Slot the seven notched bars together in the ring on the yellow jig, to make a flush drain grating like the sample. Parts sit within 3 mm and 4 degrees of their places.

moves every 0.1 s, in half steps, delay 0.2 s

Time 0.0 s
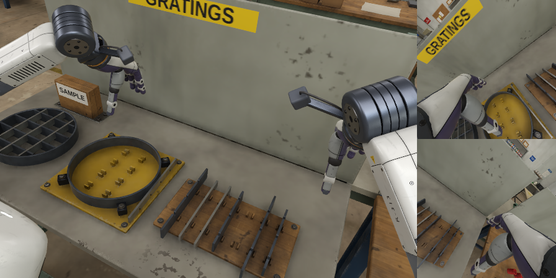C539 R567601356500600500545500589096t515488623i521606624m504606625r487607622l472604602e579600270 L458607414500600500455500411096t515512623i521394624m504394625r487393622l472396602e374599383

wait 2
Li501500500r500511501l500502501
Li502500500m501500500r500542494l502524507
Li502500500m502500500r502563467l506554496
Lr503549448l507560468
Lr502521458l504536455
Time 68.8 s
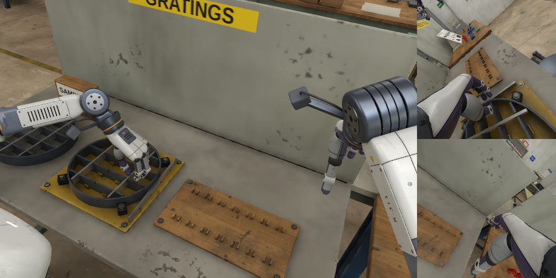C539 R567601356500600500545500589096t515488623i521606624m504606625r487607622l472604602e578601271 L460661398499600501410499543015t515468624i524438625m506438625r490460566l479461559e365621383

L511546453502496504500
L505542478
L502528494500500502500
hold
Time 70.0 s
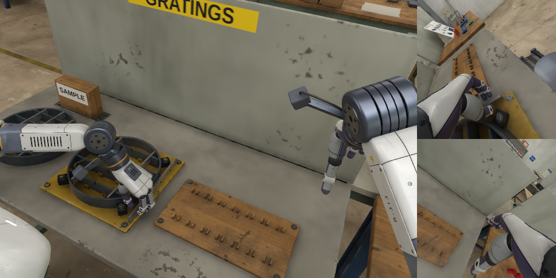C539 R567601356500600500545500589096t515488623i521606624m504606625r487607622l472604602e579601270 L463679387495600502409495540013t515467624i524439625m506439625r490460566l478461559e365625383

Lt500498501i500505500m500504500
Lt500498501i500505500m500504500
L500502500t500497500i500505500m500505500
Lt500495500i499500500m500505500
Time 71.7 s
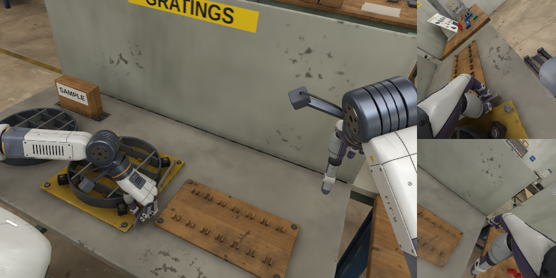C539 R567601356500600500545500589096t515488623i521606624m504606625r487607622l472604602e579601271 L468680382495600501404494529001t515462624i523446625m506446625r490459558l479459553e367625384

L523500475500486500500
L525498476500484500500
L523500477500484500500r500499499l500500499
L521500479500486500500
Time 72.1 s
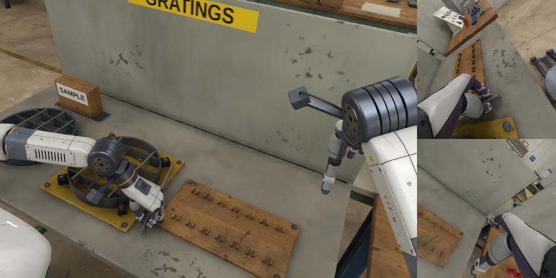C539 R567601356500600500545500589096t515488623i521606624m504606625r487607622l472604602e578602271 L473680377495600501402495518001t515462624i523446625m506446625r490458557l478458552e371622385

L513500483500492500500t501489497i499506498m500505498
L508498492t501500500i500500501m500501500r500501501l500500501
L502498498t500502500i500498500m500498500
Lt500504499i500496499m500496499
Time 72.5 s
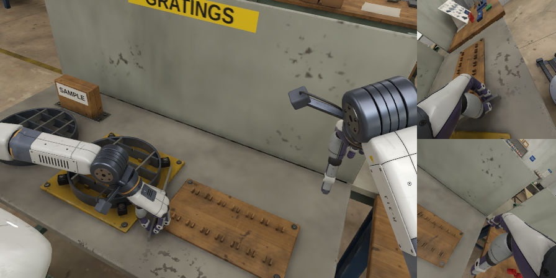C539 R567601356500600500545500589096t515488623i521606624m504606625r487607622l472604602e578602271 L476680373495600500401495510002t515463624i523446626m507446625r490457556l478458551e374622386

Lt500505500i500491500m500493500r500501502l500500501
Lt500505500i500493500r500500504l500500503
Lt500502500i501497500r500501503l501502505
Ll501501503
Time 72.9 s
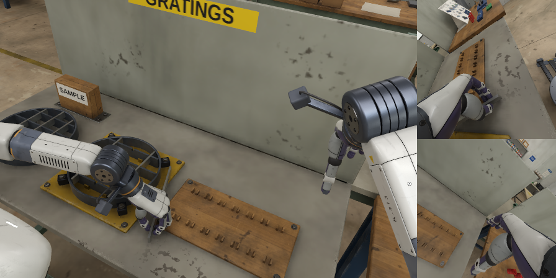C539 R567601356500600500545500589096t515488623i521606624m504606625r487607622l472604602e578602271 L476680373495600500401495510013t515468624i523439626m507440625r490459558l478458552e374621386

Lr500500502l501502503
Lr500500502l501501503
Lr500500502
L500502500r500500502l500500502
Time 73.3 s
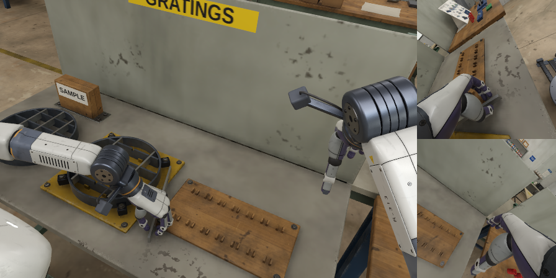C539 R567601356500600500545500589096t515488623i521606624m504606625r487607622l472604602e578602271 L476680373495600500401495510016t515469624i524438626m506438625r490459562l479461558e374621386

Lr500500502
Lr500500502
Lr500500502
L500496500t500501501i500499500m500499500
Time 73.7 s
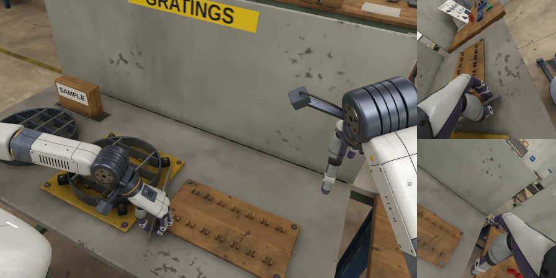C539 R567601356500600500545500589096t515488623i521606624m504606625r487607622l472604602e578602271 L476680373495600500401495510016t515469624i524438626m506438625r490460565l478461560e374622386

L500482502
L500466506500498498500t500501500m500499500
L501450520500498496500i500499500
L500444538500500494500
L502458564500500492500
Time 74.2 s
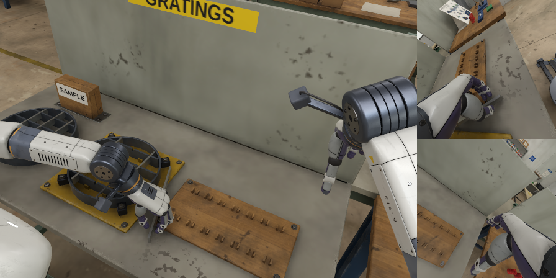C539 R567601356500600500545500589096t515488623i521606624m504606625r487607622l472604602e578602271 L477676374496600500401496510018t514470625i524437626m507437625r490460566l478461560e373620386

L505476582499500490500e494504498
L505494588499500490500e498508500
L505504580500500492500
L504516560500500494500
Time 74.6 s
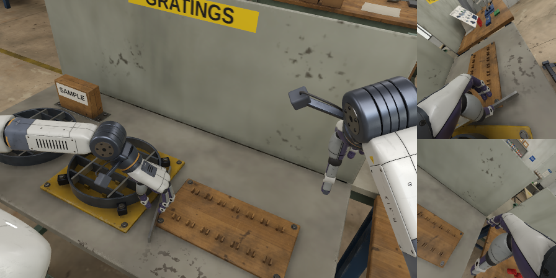C539 R567601356500600500545500589096t515488623i521606624m504606625r487607622l472604602e579601270 L477668387501600500400501510018t514470624i524437626m507437626r490460566l478461560e371620385

L504518538
L503514518
L500504506
hold
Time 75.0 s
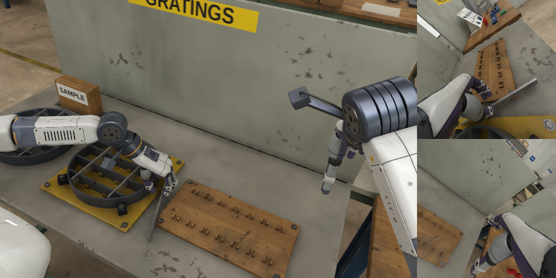C539 R567601356500600500545500589096t515488623i521606624m504606625r487607622l472604602e579601270 L478671398505600499401505510018t514470624i524437626m507437626r490460566l478461560e372623386

hold
L502520498500502500500
L502540498500504500500
L502548498
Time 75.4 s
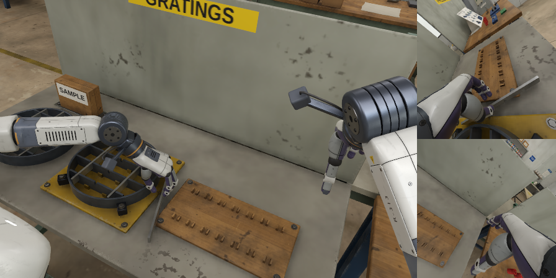C539 R567601356500600500545500589096t515488623i521606624m504606625r487607622l472604602e579601270 L478671398505600500401505510018t514470624i524437626m507437626r490460566l478461560e372624386

L502540500t501495500i500506500m500506500
L500524500
L500510500t500495500i500506500m500506500
Lt500496500i500506500m500506500
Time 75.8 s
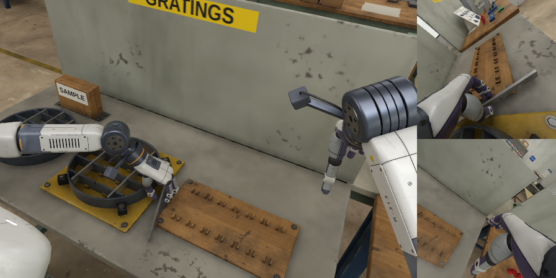C539 R567601356500600500545500589096t515488623i521606624m504606625r487607622l472604602e579601270 L479680398505600499401505512013t515468624i524440626m507440626r490460566l478461560e373627386

Lt500496500i500506500m500506500
Lt500496500i500506499m500500499
Lt500495498i499503498m499503498
Lt501486495i498506497m499507496r500500498l501500498
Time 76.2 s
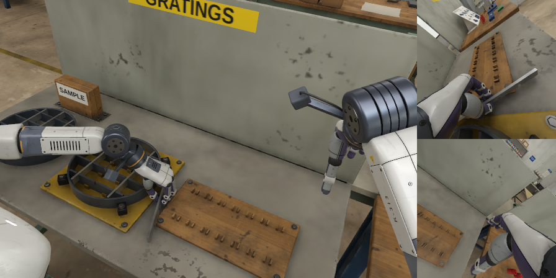C539 R567601356500600500545500589096t515488623i521606624m504606625r487607622l472604602e579601270 L479680398505600500401505512003t515464625i524446626m507446626r490460566l478461560e373628386

Lt502479491i497510495m499511495r500500497
Lt503478491i497512496m499511495r500500497l501500497
Li497512495r500500497
Lm499511494r500500497l501500497
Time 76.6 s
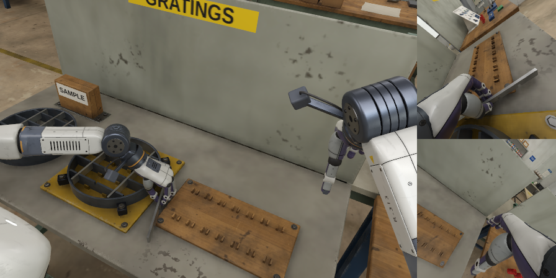C539 R567601356500600500545500589096t515488623i521606624m504606625r487607622l472604602e579601270 L479680398505600500401505512001t515462624i524446625m506446625r490460564l479461558e373628386

Lr500500497
L500496500r500500497l500500498
L500480500r500499497l500500498
L500460500e498480500
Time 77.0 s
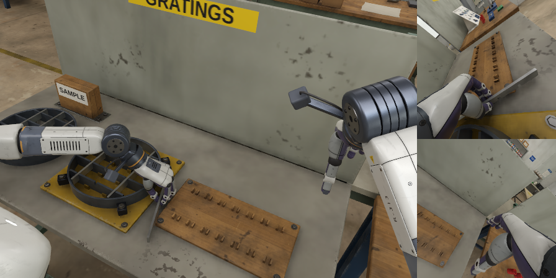C539 R567601356500600500545500589096t515488623i521606624m504606625r487607622l472604602e579601270 L479680398505600500401505512000t515462624i524447625m505446625r490460560l480461555e373628386

L500434500r500499498l500499498e496466498
L494418502500502500500
L477416517500508500500
L454426535500514498500t502479491r499499499l500499499
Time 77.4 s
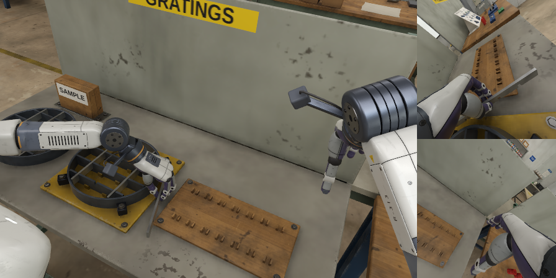C539 R567601356500600500545500589096t515488623i521606624m504606625r487607622l472604602e579601270 L478671398505600500401505512001t515462624i524447625m505446625r490459557l479460552e372622386

L433454550498518498500
L421478559498520498500e467504488
L416494563500520500500
L418496561500520500500
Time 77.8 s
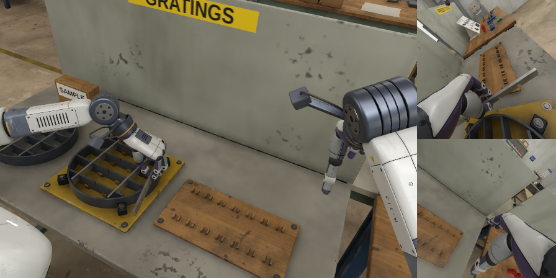C539 R567601356500600500545500589096t515488623i521606624m504606625r487607622l472604602e579601270 L468659405506600499403506521000t514462624i524447625m505446625r490458556l478459551e367622384

L419500559500520500500
L419506559500520500500
L427520555500518500500e496510498
L437532546500516500500e500510502
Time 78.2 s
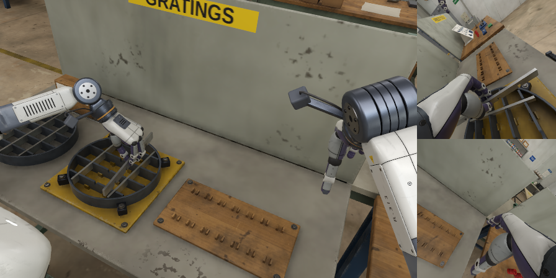C539 R567601356500600500545500589096t515488623i521606624m504606625r487607622l472604602e579601271 L451659418507600498407507535000t514462624i524447625m505446625r490458556l478459551e363624382

L460540530500512500500e502508502
L481538515500508500500
L494522504
hold
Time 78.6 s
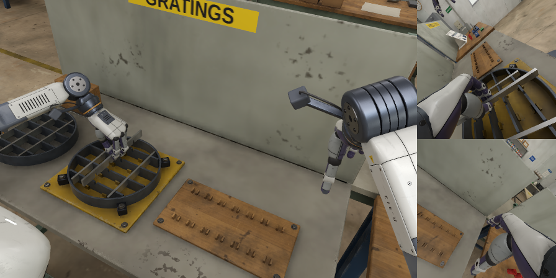C539 R567601356500600500545500589096t515488623i521606624m504606625r487607622l472604602e579601270 L440666426507600497411508544000t514462624i524447625m505446625r490458556l478459551e363626382

L500498498
hold
hold
L502506498502498502500
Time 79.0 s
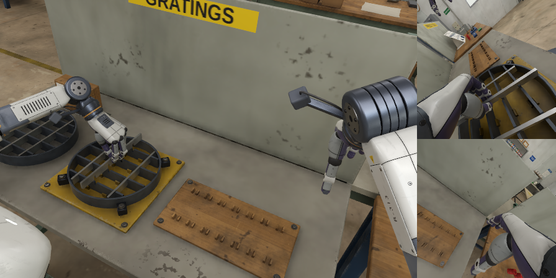C539 R567601356500600500545500589096t515488623i521606624m504606625r487607622l472604602e579601270 L440668426507600497411508545000t514462624i524447625m505446625r490458556l478459551e363627382

L504512496504498504500
L504518496
L500518498
L500520500
